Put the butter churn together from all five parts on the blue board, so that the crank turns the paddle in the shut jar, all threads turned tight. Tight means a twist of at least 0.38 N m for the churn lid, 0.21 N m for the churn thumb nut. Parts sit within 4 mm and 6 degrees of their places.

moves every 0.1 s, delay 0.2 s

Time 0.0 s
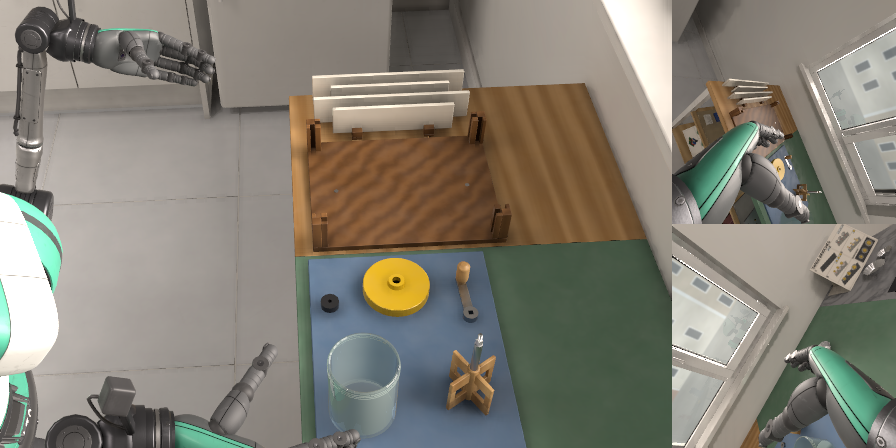C548 R491687360569511571567525431096t515488623i521606624m504606625r487607622l472604602e432721273 L440702509577506436443461428096t515512623i521394624m504394625r487393622l472396602e365768496

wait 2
Ri501500500r500489501l500498501
Ri502500500m501500500r500458494l502476507
Ri502500500m502500500r502437467l506446496
Rm502500500r503449447l507439468
Rr502477457l505462455
Rl501489465
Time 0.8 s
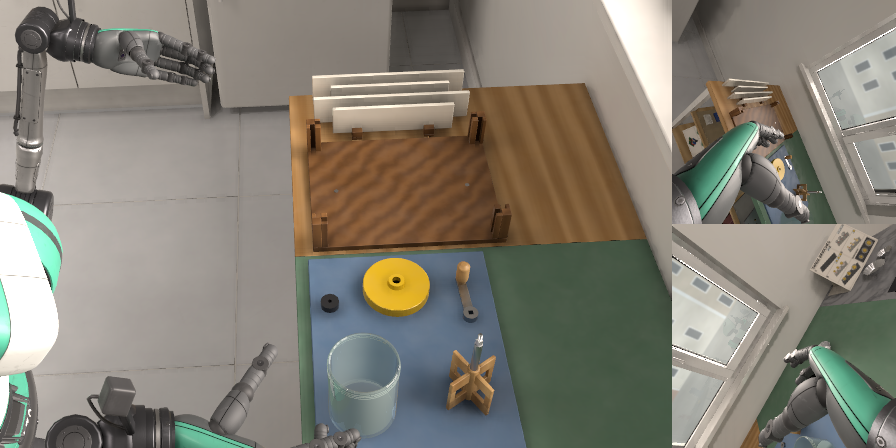C548 R491687360569511571567525431096t515488623i523605624m505606625r488562613l474577609e432721273 L440702509577506436443461428096t515512623i521394624m504394625r487393622l472396602e365768496

Rr500500496l500500486
Rr500500498l501500497
R499496500r500500498l501500498 L499496500
R497487500500500499500r500500498e499494503 L498488500500500499500e504492500
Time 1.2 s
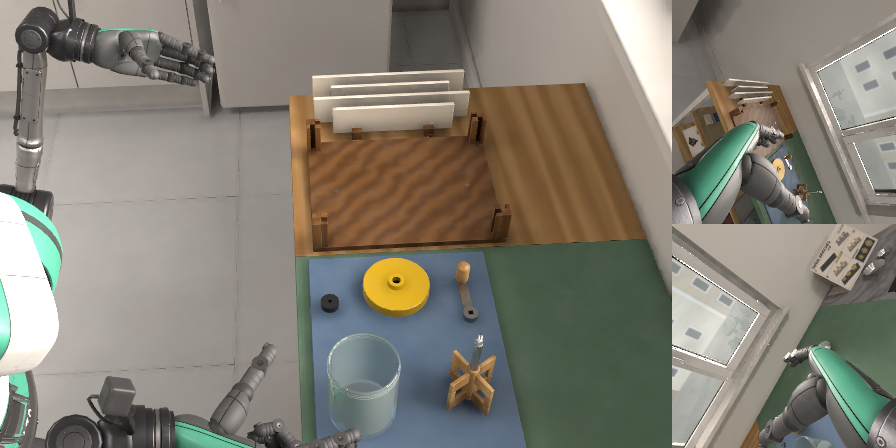C548 R491687360569511571567525431096t515488623i523606624m506606625r490539570l478538563e432721273 L440702509577506436443461428096t515512623i521394624m504394625r487393622l472396602e365768496

R496477500r500500498l500500498e497486504 L497479500e506483499
R496470500r500500498e495479504 L497472500e506476499
R498472499l500500499e495479504 L497473500e504475500
R500476500r500501499l500501499e494480503 L500477500e502477499
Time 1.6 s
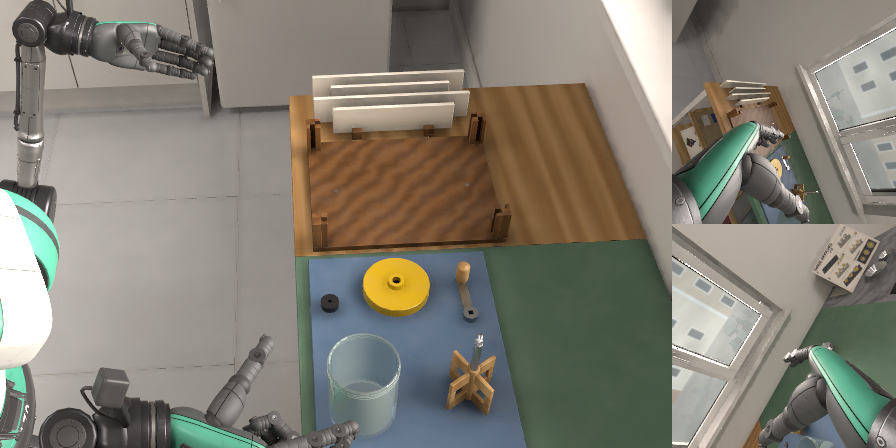C548 R490682360569510571568524431096t515488623i523606624m506606625r490539568l479538561e432718275 L440697509577505436443462428096t515512623i521394624m504394625r487393622l472396602e367764497

R502480500r500501499e493481502 L502480500e501479498
R503483500e493482501 L502482500e501480497
R502486500e492484501 L502485500e501482495
R502493500500500501500e493490500 L502492500500500501500e502488493
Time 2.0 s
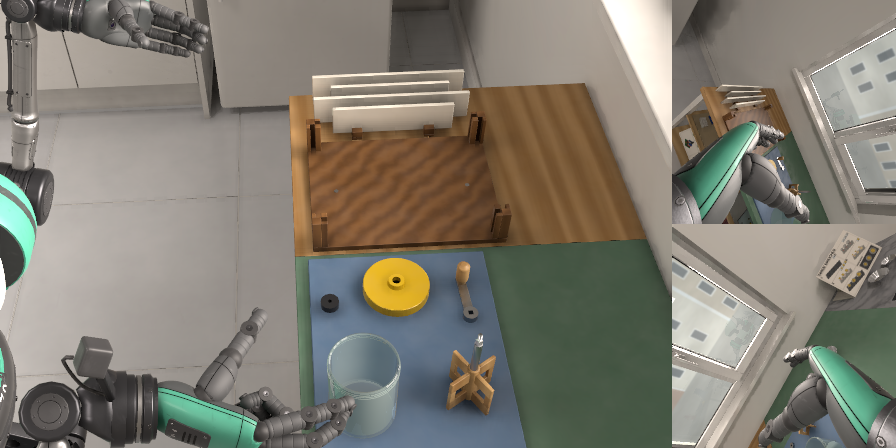C548 R490672360569511571568524431096t515488623i523606624m506606625r490540567l479539560e429709276 L440687509577505436443461428096t515512623i521394624m504394625r487393622l472396602e368754497

R502499500 L502498500e503495495
R502502500
hold
hold
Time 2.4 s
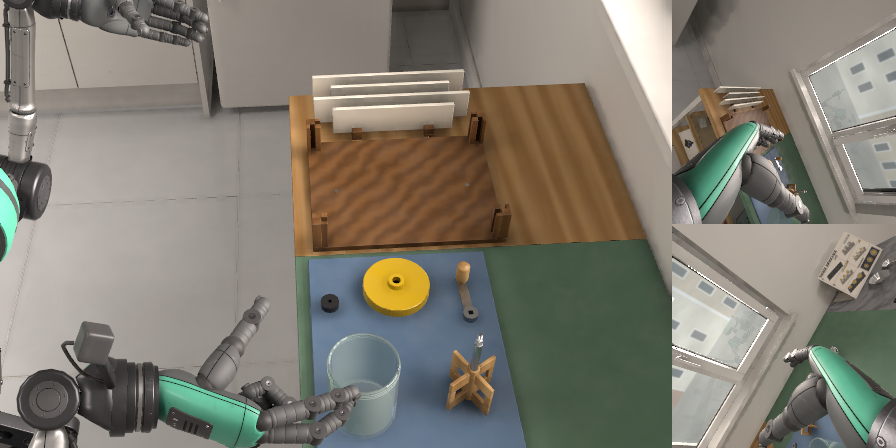C548 R490668360569511571568525431096t515488623i523606624m506606625r490540566l479539560e427704276 L440683509577506436443461428096t515512623i521394624m504394625r487393622l472396602e369749494

hold
B503496501
B511486502
B521474504
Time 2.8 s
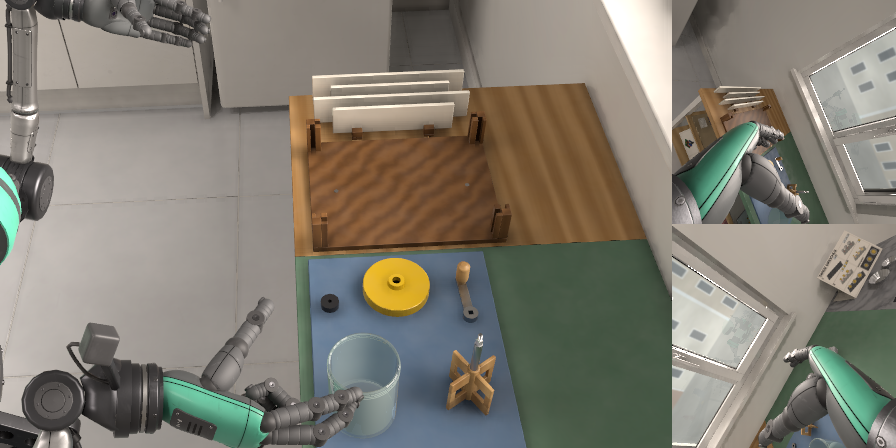C548 R491669360569511571567525430096t515488623i523606624m506606625r490540566l479539560e427705276 L441683509577506436443461428096t515512623i521394624m504394625r487393622l472396602e369749494

B527466505
B527466504
L501499498 B521474503
B511487502
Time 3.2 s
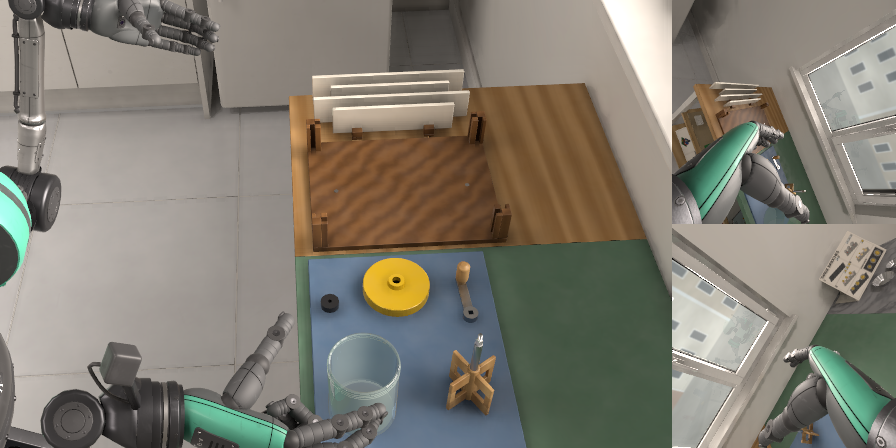C548 R499668353569511572568525431096t515488623i523606624m506606625r490540566l479539560e436705268 L447683502577506437444461427096t515512623i521394624m504394625r487393622l472396602e376749486

hold
hold
hold
hold
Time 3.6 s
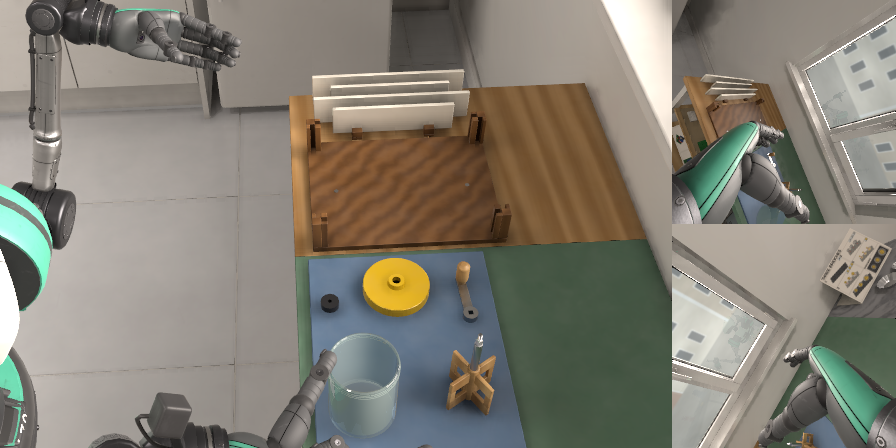C548 R505669347568511572569525432096t515488623i523606624m506606625r490540566l479539560e442705262 L453683495578506437444461427096t515512623i521394624m504394625r487393622l472396602e381749479

hold
hold
hold
hold
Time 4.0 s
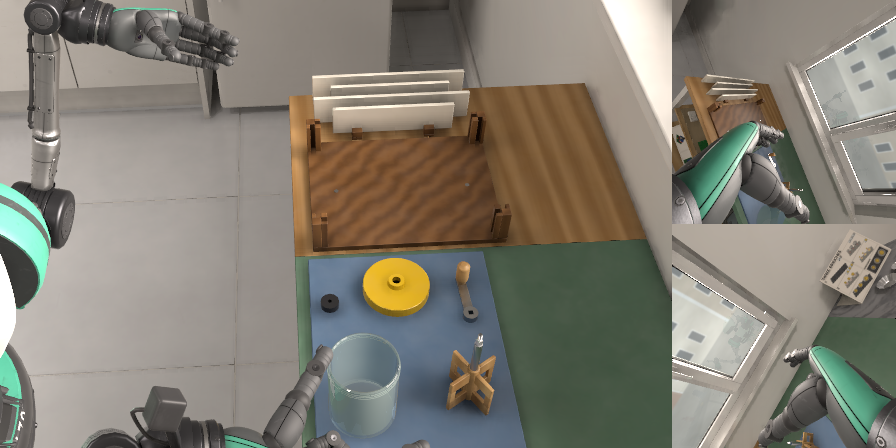C548 R505669346568511572568525432096t515488623i523606624m506606625r490540566l479539560e442705262 L453683495578506437444461427096t515512623i521394624m504394625r487393622l472396602e381749479

hold
hold
R500500500
R500501504502498501500
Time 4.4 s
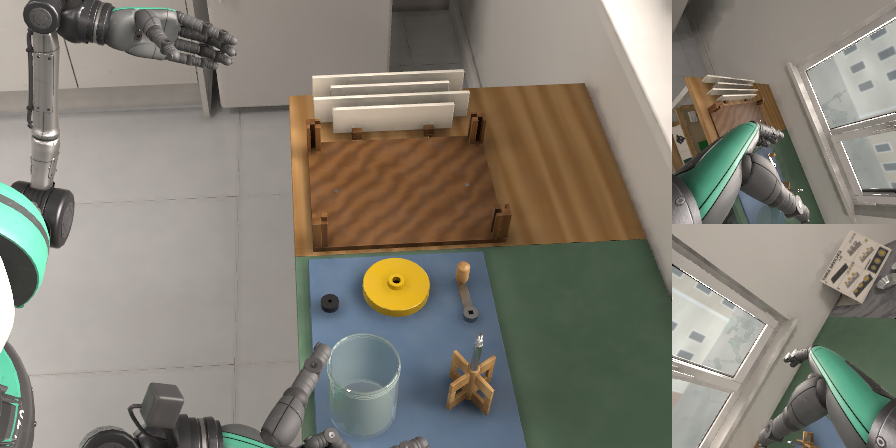C548 R505668347568511572569525432096t515488623i523606624m506606625r490540566l479539560e442705262 L452683495578506437444461427096t515512623i521394624m504394625r487393622l472396602e381749479

R500504511505495504500
R501507519509492507500e504501504
R501510527513489510500e505500505
R500511535517486513500e506501506
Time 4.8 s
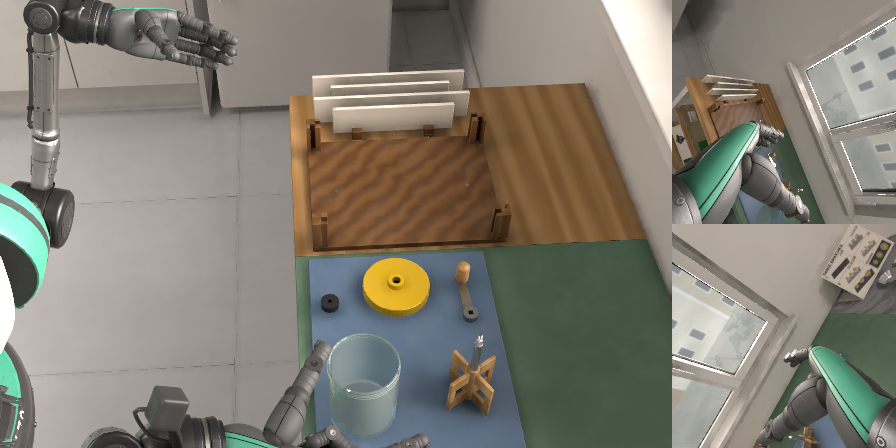C548 R505669349566511575570529435096t515488623i523606624m506606625r490540566l479539560e443706263 L452683495578506437444461427096t515512623i521394624m504394625r487393622l472396602e381749479

R497512542521484517500e508502509
R493512548526482522500e510503511
R490511551530481528500e511505513
R487507552534480533500e511505514
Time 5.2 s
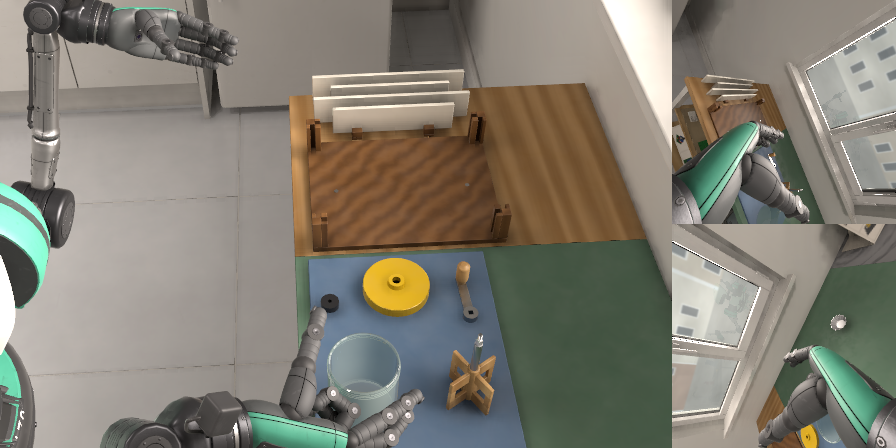C548 R504673363550502587572554458096t515488623i523606624m506606625r490540566l479539560e446706266 L452683495578506437444461427096t515512623i521394624m504394625r487393622l472396602e381749479

R485500552538481538500e511505515
R486494550541483544500e512505517
R489488547542484550500e513505520
R496484542543486555500e513505522
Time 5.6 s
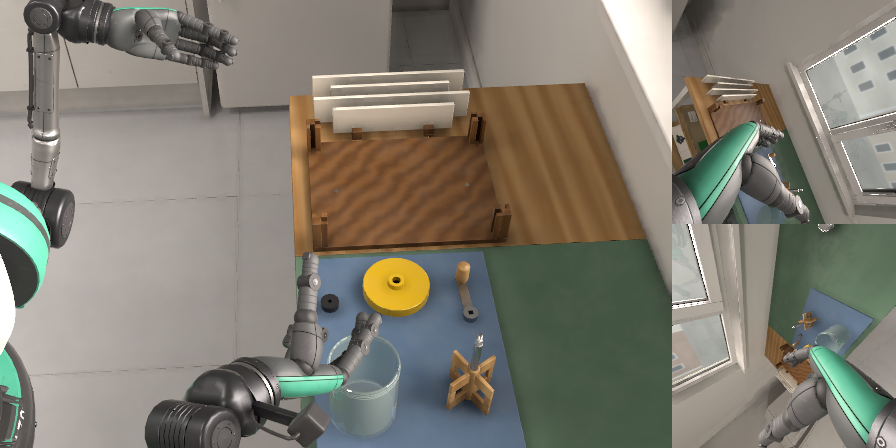C548 R499675385530476592543590509096t515488623i523606624m506606625r490540566l479539560e450708272 L452683495578506437444461427096t515512623i521394624m504394625r487393622l472396602e381749479

R505482536543488560500e513506523
R516483530543490564500e513505525
R528488526542493567500e512505526
R539496522540496568500e511504528
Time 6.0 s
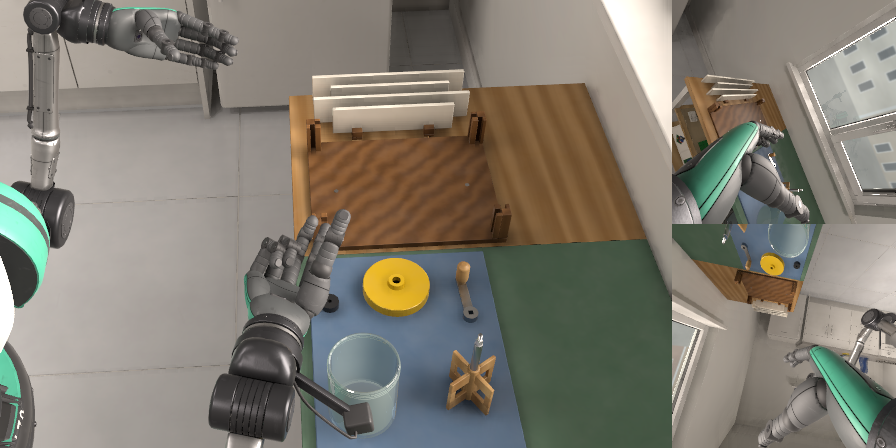C548 R498668402544450575470570564096t515488623i523606624m506606625r490540566l479539560e456709281 L452683495578506437444461427096t515512623i521394624m504394625r487393622l472396602e381749479

R547507519538499569500
R553521516537502568500
R555534513535506566500
R553548509532510563500e507502527
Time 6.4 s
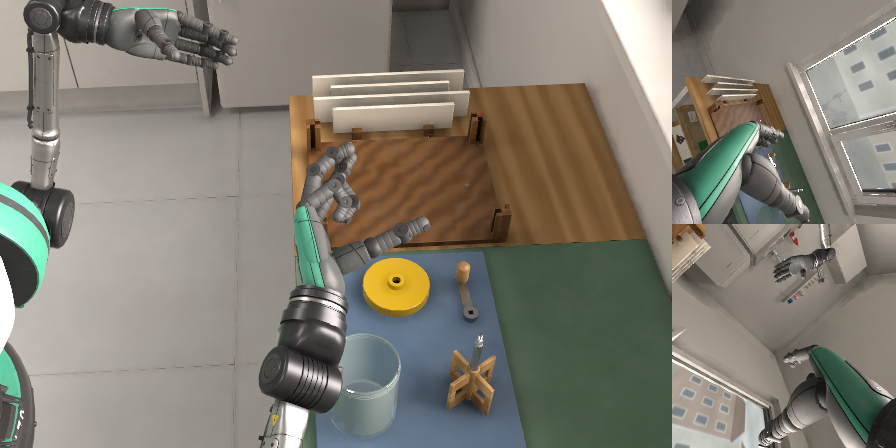C548 R514668410580475554440476577096t515488623i523606624m506606625r490540566l479539560e460710291 L452683495578506437444461427096t515512623i521394624m504394625r487393622l472396602e381749479

R548556505529514558500e506498525
R541562501527518553500e505498525
R532564498524520549500e503498524
R523564495520521543500e502498522
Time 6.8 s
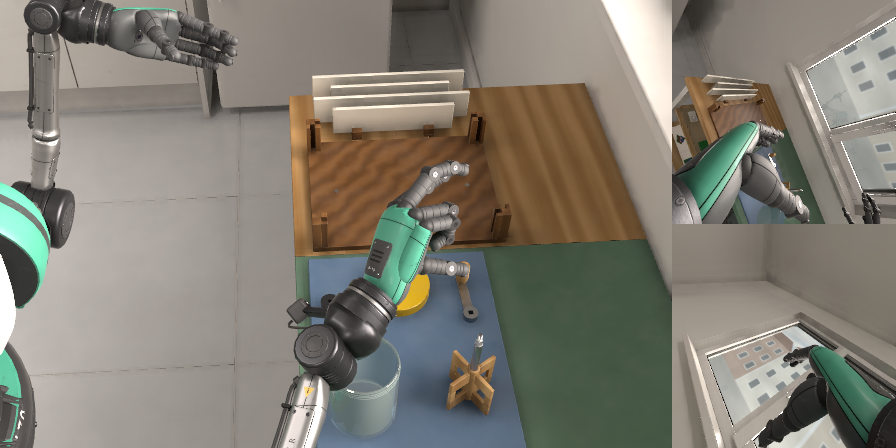C548 R536688414585528544502415552096t515488623i523606624m506606625r490540566l479539560e463711303 L452683495578506437444461427096t515512623i521394624m504394625r487393622l472396602e381749479

R515560492516522537500e502498520
R509555490513522532500e501499518
R504548489510520527500e501497516
R500539490507517521500e500497513
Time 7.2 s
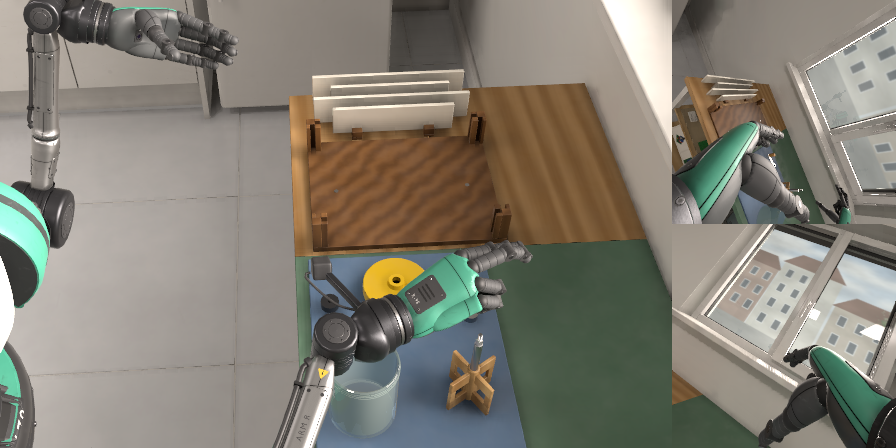C548 R546715412568564536563424516096t515488623i523606624m506606625r490540566l479539560e464710312 L452683495578506437444461427096t515512623i521394624m504394625r487393622l472396602e381749479

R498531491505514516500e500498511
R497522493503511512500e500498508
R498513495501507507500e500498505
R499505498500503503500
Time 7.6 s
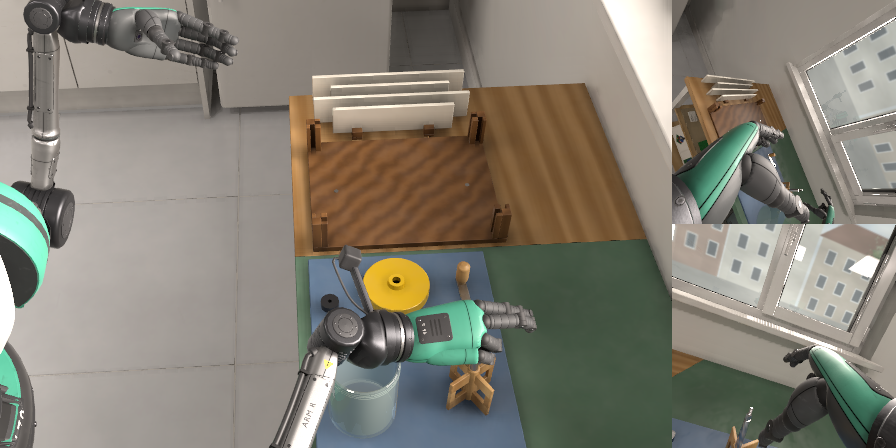C548 R545733407553579530584447489096t515488623i523606624m506606625r490540566l479539560e464710317 L452683495578506437444461427096t515512623i521394624m504394625r487393622l472396602e381749479

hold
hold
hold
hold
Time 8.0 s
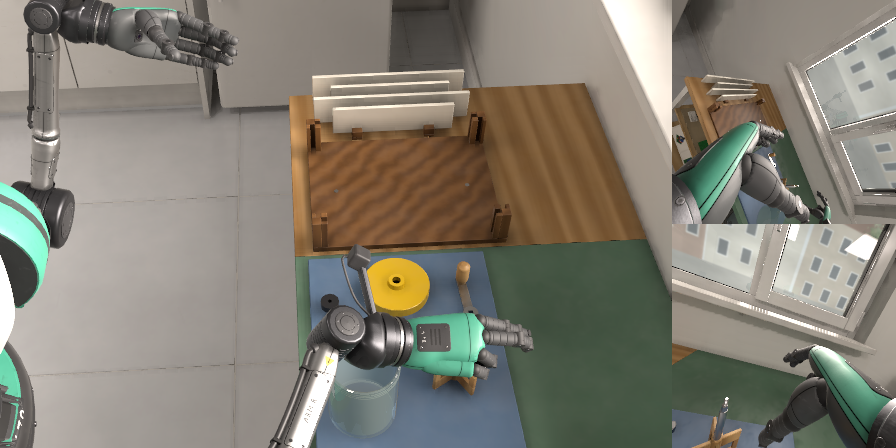C548 R545736406550582528587453483096t515488623i523606624m506606625r490540566l479539560e464710318 L452683495578506437444461427096t515512623i521394624m504394625r487393622l472396602e381749479

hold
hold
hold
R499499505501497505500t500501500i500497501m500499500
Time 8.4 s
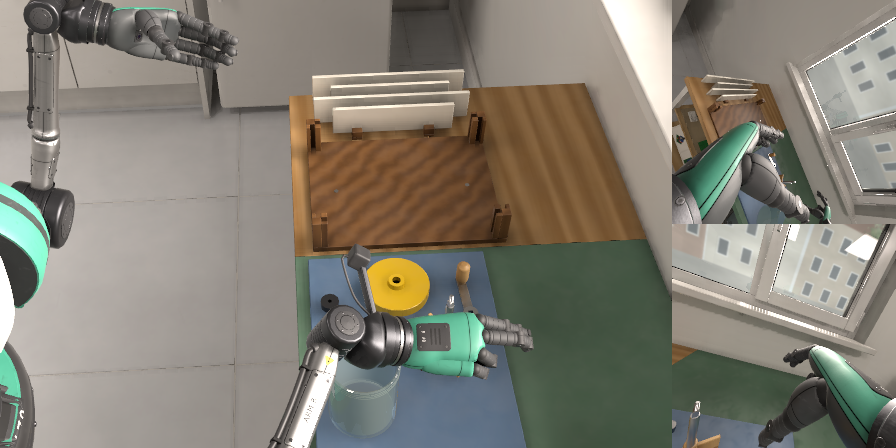C548 R545736406550582528587453483096t515488623i523606624m506606625r490540566l479539560e464709318 L452683495578506437444461427096t515512623i521394624m504394625r487393622l472396602e381749479

R498499511502494511500t500506501i500490501m500493500
R498498517503491517500t500512501i500485501m500488500
R498499521504488521500t500514501i501488500m500488500
R497500523505486523500t500512500i501489500m500488500
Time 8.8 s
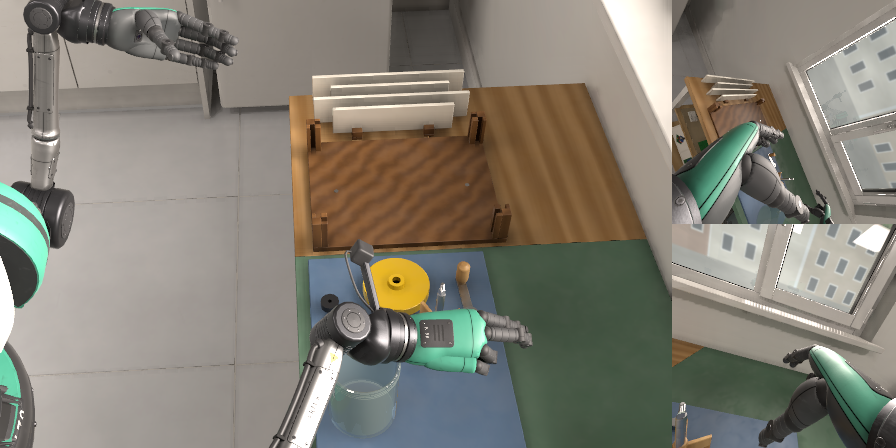C548 R544736408543585531590460486096t515489623i523601625m506604625r490540566l479539560e464709319 L452683495578506437444461427096t515512623i521394624m504394625r487393622l472396602e381749479

R497504524505486522500t500510500i500489500m500488500e497490527
R497512523504490517500t500512500i500489500m500488500e496489528
R498520521503494510500t500513500i500489500m500488500e495493526
R499522516502497505500t500511500i500490500m500488500e495498520
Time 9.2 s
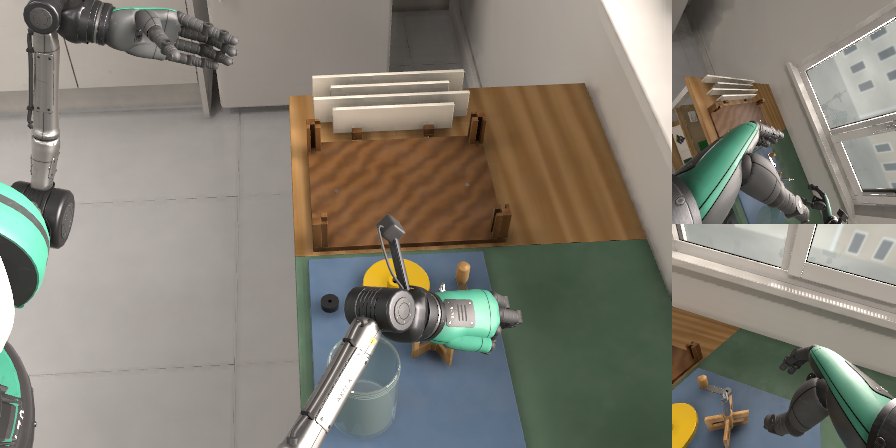C548 R542738418508591541600491502066t515506624i524585626m506588625r490540566l479539560e464706328 L452683495578506437444461427096t515512623i521394624m504394625r487393622l472396602e381749479

R499519511t500510500i500494500m500495500e496499514
R499517508t500502500i500496500m500495500
R500515507t500503500m500497500
R500515507i500498499
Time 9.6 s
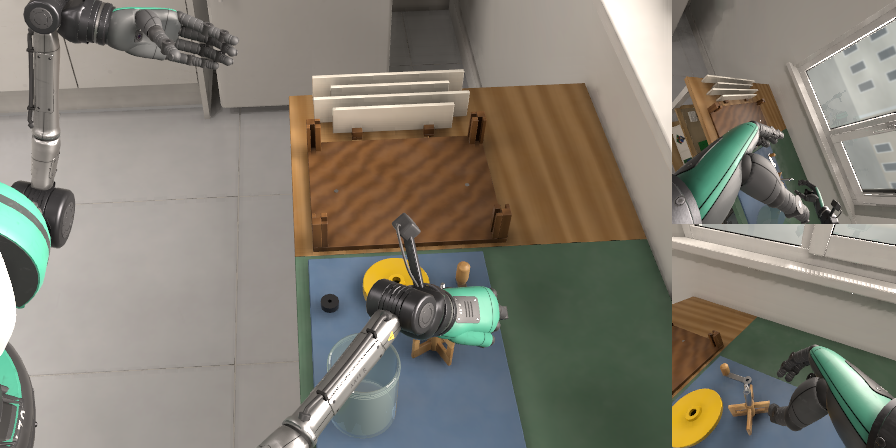C548 R541746425496590544600500508039t515520624i524572626m506574625r490540566l479539560e462704337 L452683495578506437444461427096t515512623i521394624m504394625r487393622l472396602e381749480

R500513506t500509499i499495499m500496499r500500498l500500498
R499508504t500501500i500499500m500499500r500500499l501500500
Ri500502500r500500501
Rr500500501l500500501
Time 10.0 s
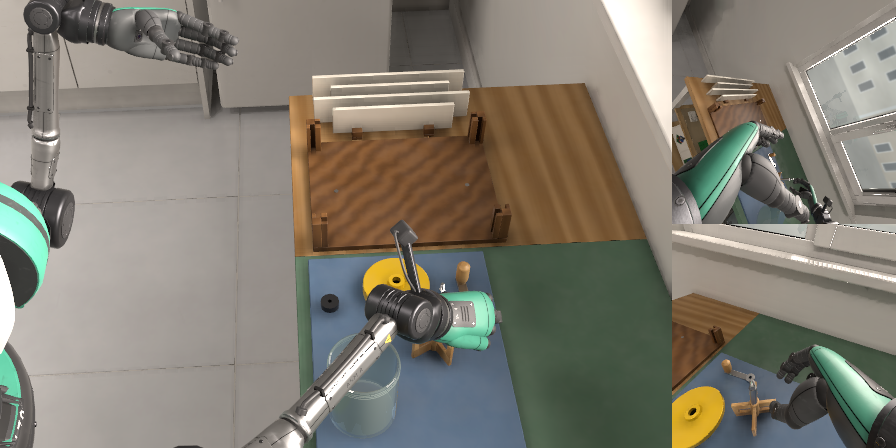C548 R541751428496590544600500507033t515522624i524570625m506571625r490540566l479539560e460706342 L452683495578506437444461427096t515512623i521394624m504394625r487393622l472396602e381749479

Ri500502500
hold
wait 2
R500492496
R500483491
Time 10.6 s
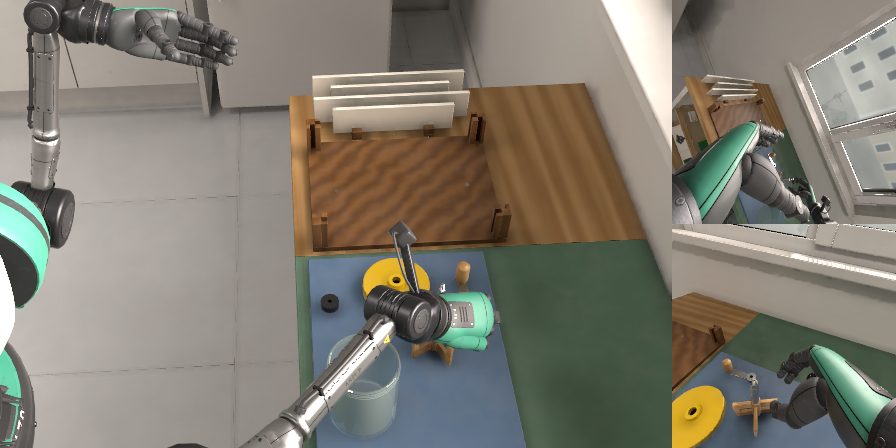C548 R540752428497590544600500507033t515523624i524571625m506570625r490540566l478539560e460707342 L452683495578506437444461427096t515512623i521394624m504394625r487393622l472396602e381749479

R501472486
R501468484
R501470486
R500478489
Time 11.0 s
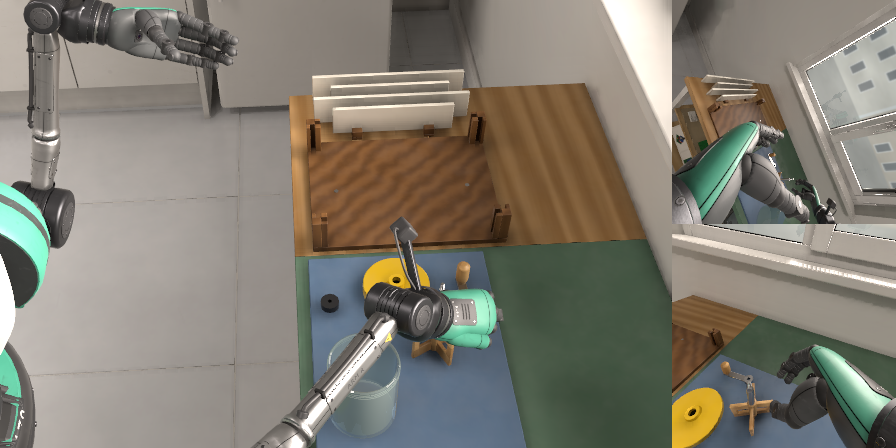C548 R541746425497590544600500507033t515523624i524571625m506570625r490540566l478539560e461704337 L452683495578506437444461427096t515512623i521394624m504394625r487393622l472396602e381749479

R500487494
hold
hold
hold
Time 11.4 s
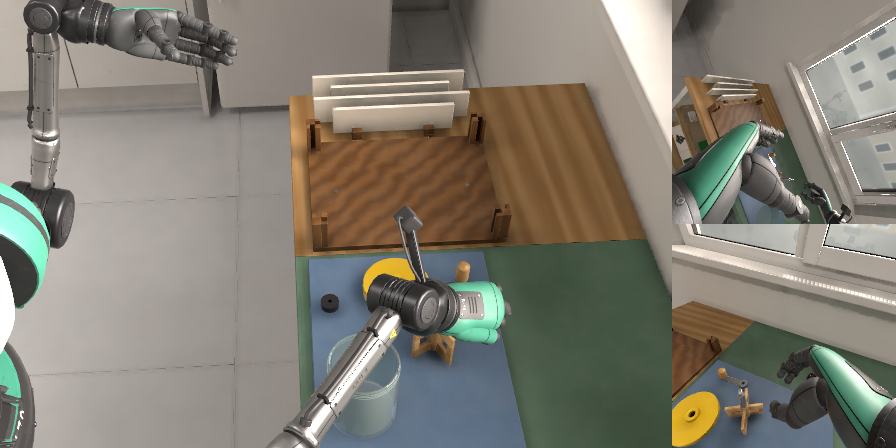C548 R541737421497590544600500507033t515523624i524571625m506570625r490540566l478539560e463701332 L452683495578506437444461427096t515512623i521394624m504394625r487393622l472396602e381749479

hold
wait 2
R497505507e499498505
R494510515
R491515522
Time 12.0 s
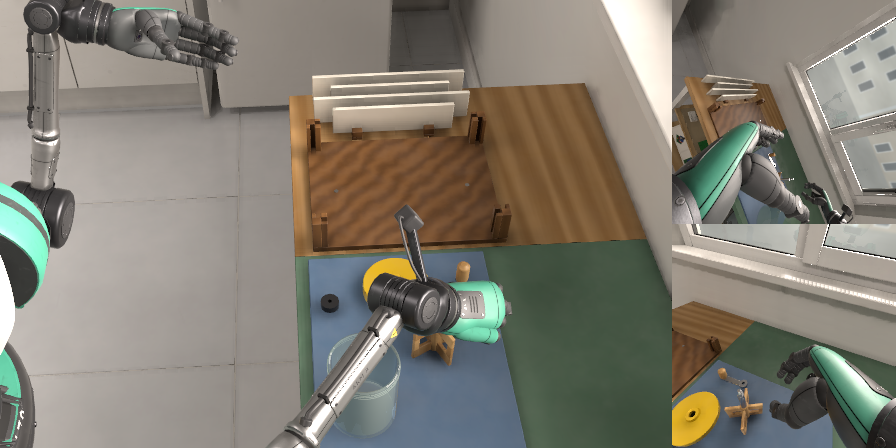C548 R541737421497590544600500507033t515523624i524571625m506570625r490540566l478539560e463701332 L452683495578506437444461427096t515512623i521394624m504394625r487393622l472396602e381749479

R491517525
R492518522
R495517517
R497515511
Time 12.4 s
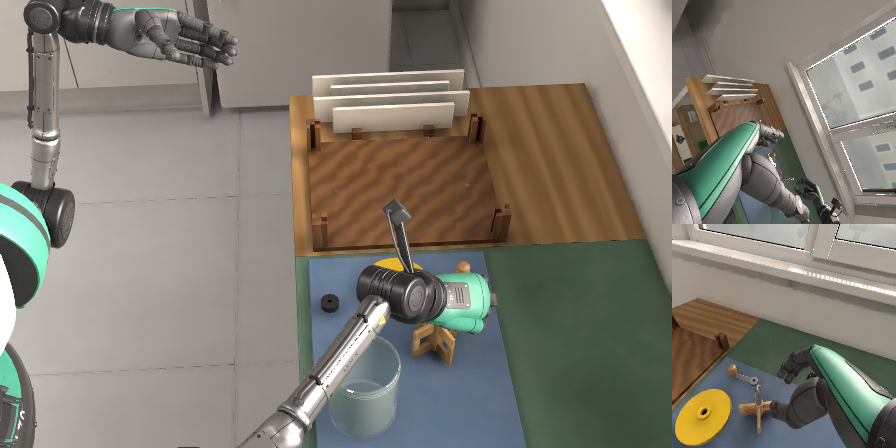C548 R538743430496590544600500507033t515523624i524571625m506570625r490540566l478539560e461702339 L452683495578506437444461427096t515512623i521394624m504394625r487393622l472396602e381749480

R498514509
R499513508
R499513507
R500508504
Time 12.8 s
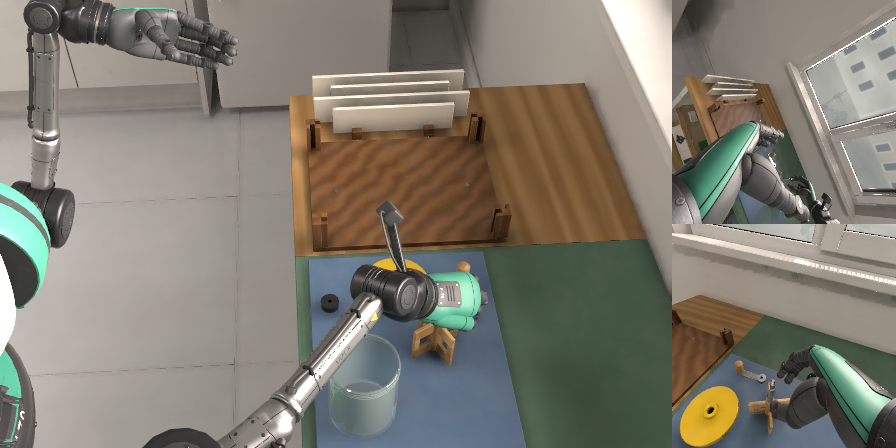C548 R536750435497590544600500507033t515523624i524571625m506570625r490540566l478539560e458705345 L452683495578506437444461427096t515512623i521394624m504394625r487393622l472396602e381749480

R500503501
hold
hold
hold
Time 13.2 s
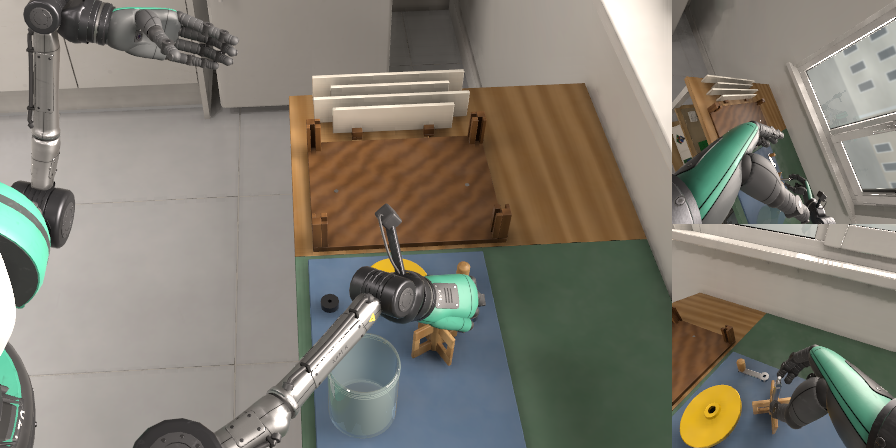C548 R536753436497590544600500507033t515523624i524571625m506570625r490540566l478539560e457707349 L452683495578506437444461427096t515512623i521394624m504394625r487393622l472396602e381749480

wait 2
R500499500500501500500t500506500i500496500m500495500
R501499501
Ri500496500m500495500
R500499501500499500500t500505500i500496500m500495500
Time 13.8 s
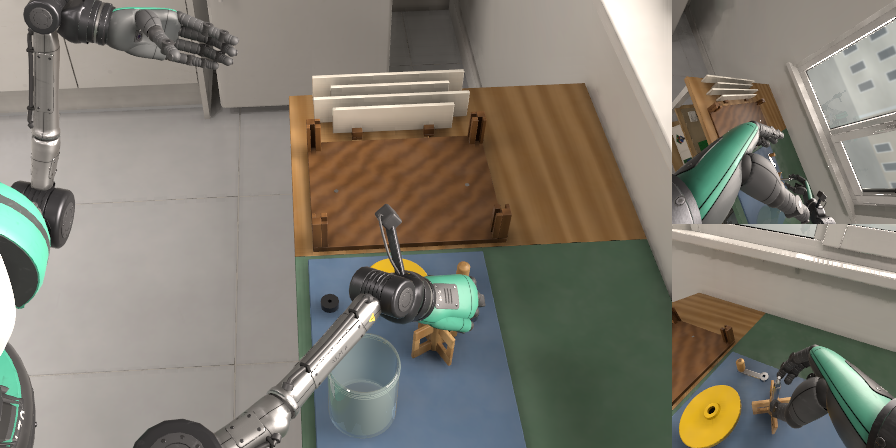C548 R536753436497590544600500507028t515525625i524569625m506568625r490540566l478539560e457707349 L452683495578506437444461427096t515512623i521394624m504394625r487393622l472396602e381749480

R500499500t500504500i500496500m500495500
Rt500504500i500496500m500495500
Rt500504500i500496500m500495500
Rt500505500i500496500m500495500
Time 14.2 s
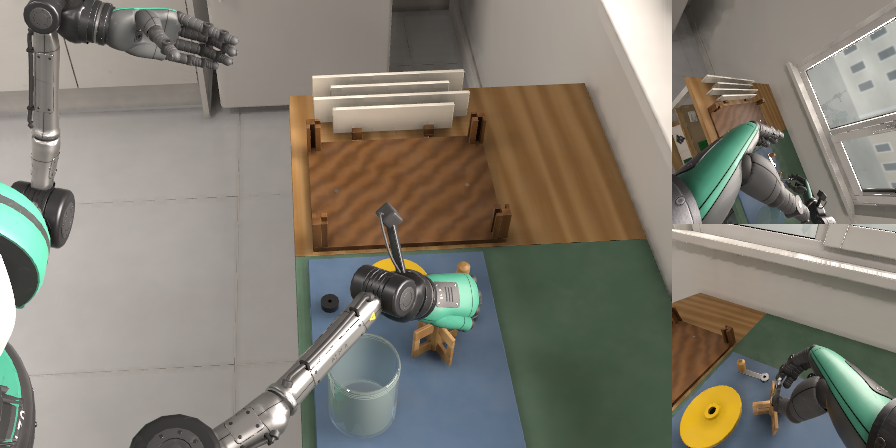C548 R537752436497590544600500507016t515531624i524564625m506562625r490540566l478539560e456706350 L452683495578506437444461427096t515512623i521394624m504394625r487393622l472396602e381749480

Rt500505500i500496500m500495500
Rt500505500i500496500m500495500
Rt500500499i500495500m500495500
Rt500503498i500499499m500499499
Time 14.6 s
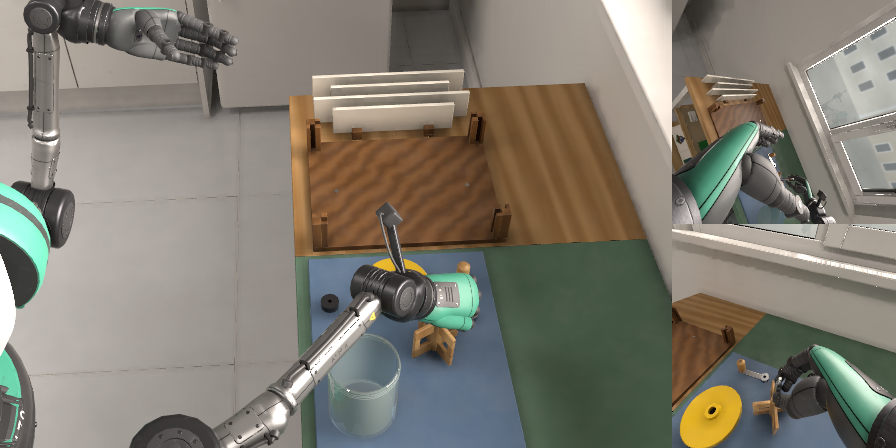C548 R537752436497590544600500507007t515536625i524560625m506555626r490540566l478539560e456706350 L452683495578506437444461427096t515512623i521394624m504394625r487393622l472396602e381749480

Rt501508497i499498498m500498498r500501498l501500498
Rt501510497r500500497
Rt501508498i499497499r500500497l501500497
Ri499496499m500497498r500500497
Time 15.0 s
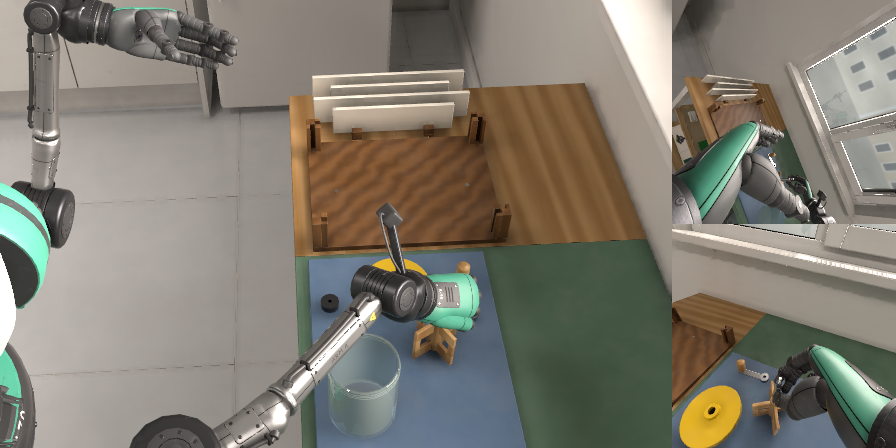C548 R537753436497590544600500507004t515537624i524559625m506554625r490540565l479539559e456706350 L452683495578506437444461427096t515512623i521394624m504394625r487393622l472396602e381749480

Rr500500497l500500498
R500498500r500500497l500500498
R499490499
R498480498i499494499m500500501r500500497l501501498
R495468495
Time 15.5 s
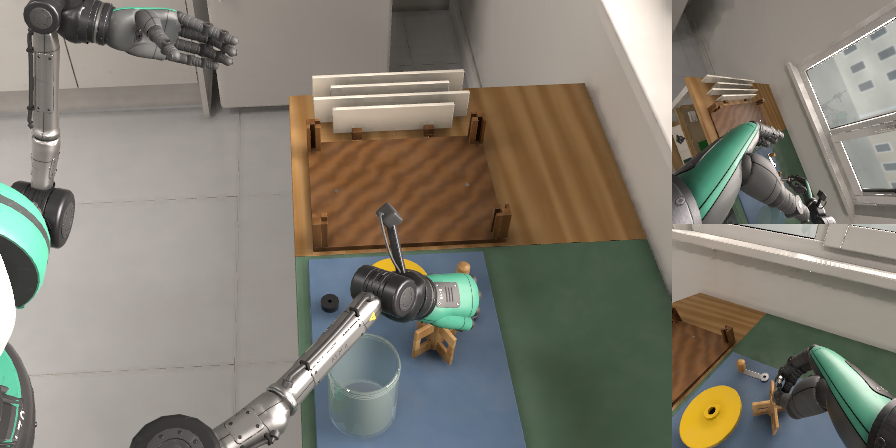C548 R537752436497590544600500507003t515538624i524560625m506552623r490540561l479539556e456706350 L452683495578506437444461427096t515512623i521394624m504394625r487393622l472396602e381749480

R492460493499500500500i499494498m500499500r500501498l500501498e509480481
R489455490t502507498i499493497r500501498l500500498e510476478
R487456488499500500500t503508498m500498499l500501498
R487456487499499500500r500501499
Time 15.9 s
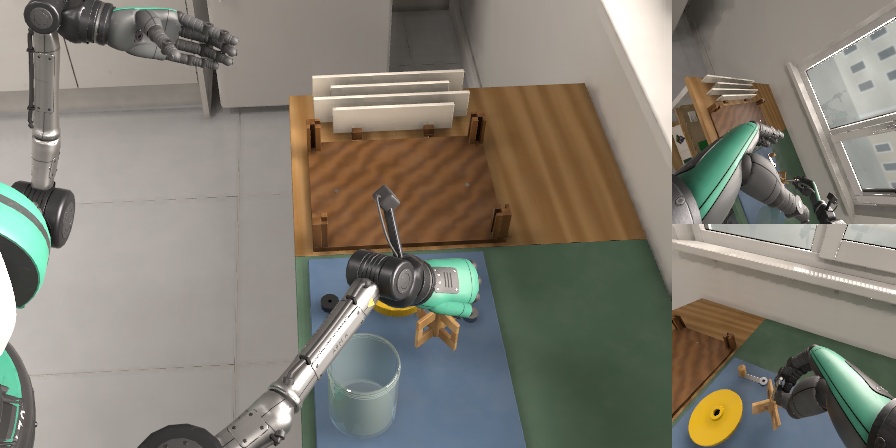C548 R535741435497590543600500507002t514539624i524560626m506551624r490540559l479540553e459701344 L452683495578506437444461427096t515512623i521394624m504394625r487393622l472396602e381749480

R486457487498499500500t503509497i499493498r499501499l500501499e503475480
R481462483r499501499e504476475
R476470477498500501500e504481467
R471482471e505489459
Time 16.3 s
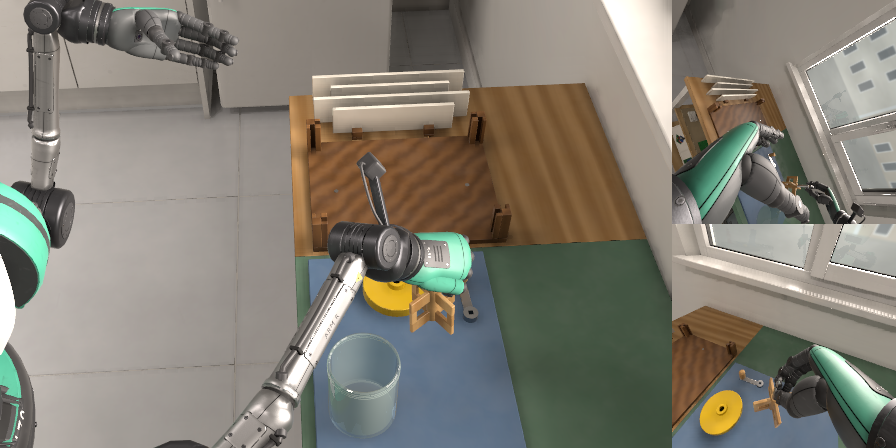C548 R530723430498591542600499507001t514539624i524559625m506550623r490541557l479541551e462692335 L452683495578506437444461427096t515512623i521394624m504394625r487393622l472396602e381749479

R468493468t503508498i498491497r500502499e504494456
R467500468498499501500
R468500469
R473501475
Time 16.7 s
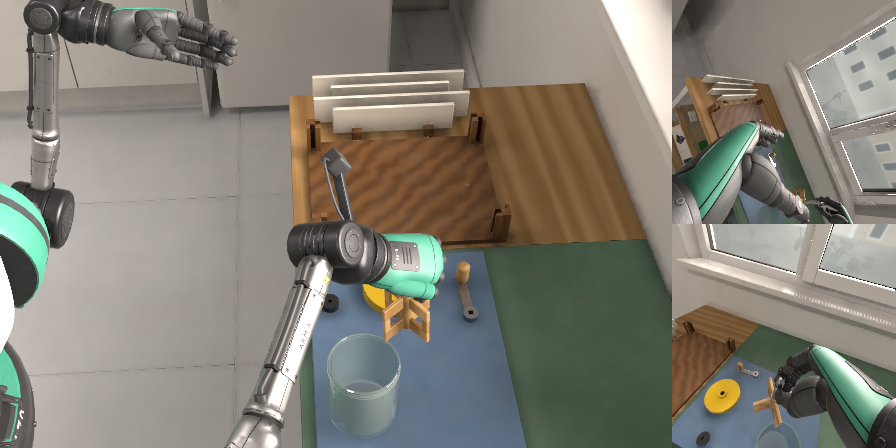C548 R519715419498591541600499506000t514540624i524560625m506550623r490542556l478542551e464686319 L452683495578506437444461427096t515512623i521394624m504394625r487393622l472396602e381749479

R480502481
R489501490499500500500
hold
hold
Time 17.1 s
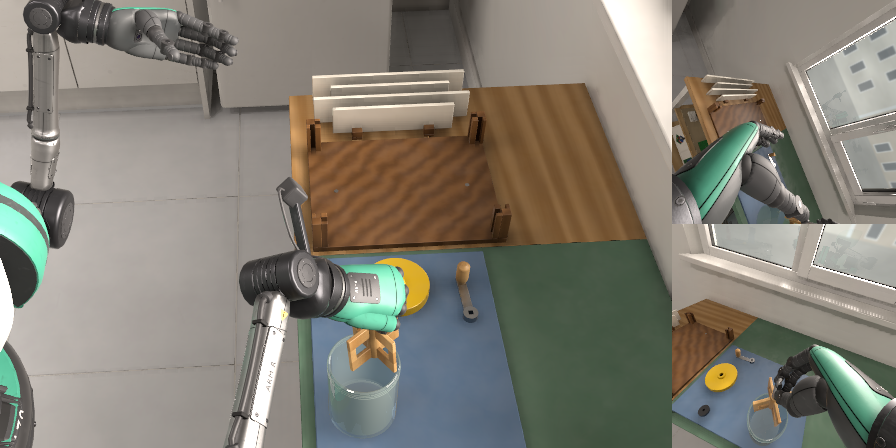C548 R508715409498592540600500507000t514539624i524559625m506550623r490543556l478542551e463686306 L452683495578506437444461427096t515512623i521394624m504394625r487393622l472396602e381749479

R500500500
hold
hold
hold
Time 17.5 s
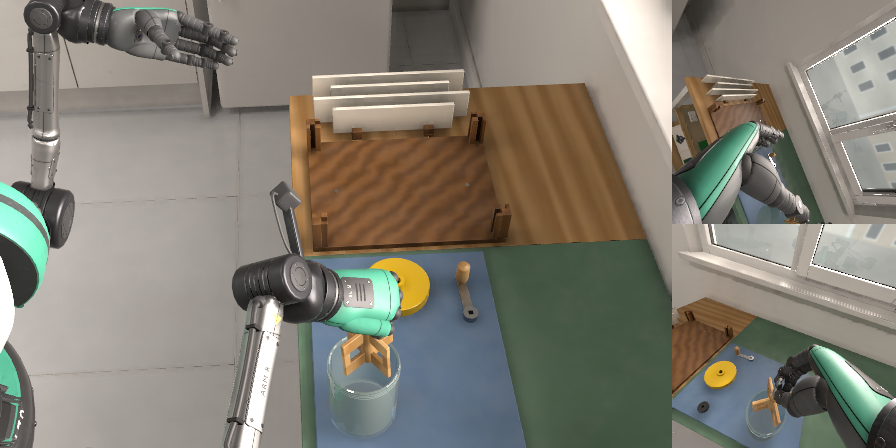C548 R507716408498592539600500507000t514539624i524559625m506550623r490543556l478542551e463686305 L452683495578506437444461427096t515512623i521394624m504394625r487393622l472396602e381749479

Rt504509497i498491497
hold
hold
R501500501500500503500
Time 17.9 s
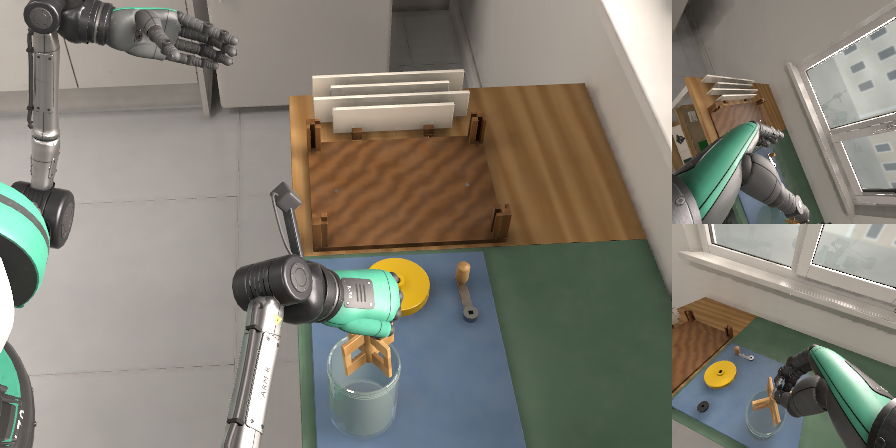C548 R507716408498592539600500507000t515539624i524559625m506550623r490543556l478542551e463686305 L452683495578506437444461427096t515512623i521394624m504394625r487393622l472396602e381749479

R502501502500500505500
R503501502500500507500
R503501501500500506500
R501501501
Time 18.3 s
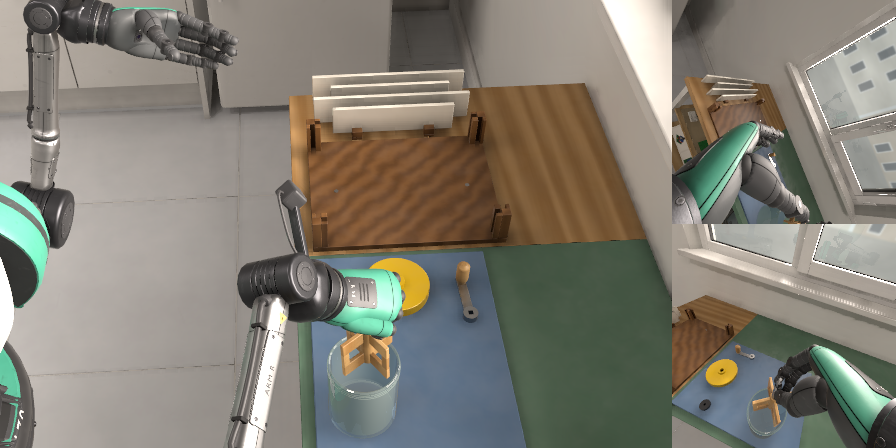C548 R507716408494592539600503507000t515539624i524559625m506550623r490543556l478542551e463686306 L452683495578506437444461427096t515512623i521394624m504394625r487393622l472396602e381749479

hold
hold
R500499500
hold
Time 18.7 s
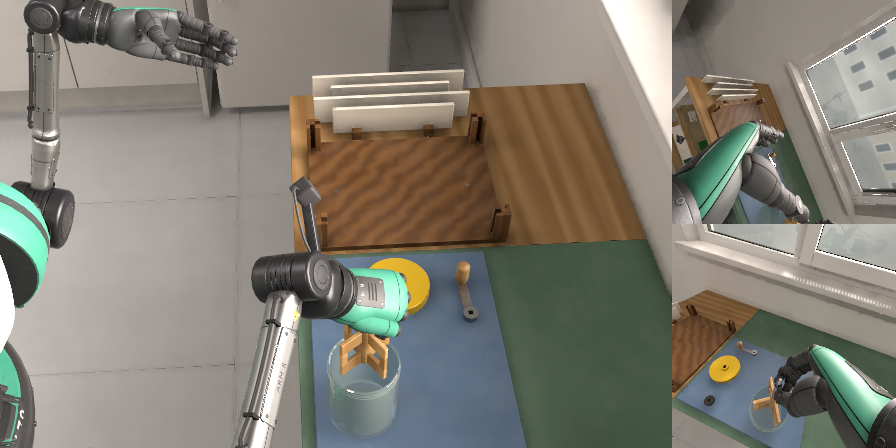C548 R508717409489592539599509507000t515539624i524559625m506550623r490543556l478542551e464687307 L452683495578506437444461427096t515512623i521394624m504394625r487393622l472396602e381749479

hold
hold
R500501499501500500500
R500503498
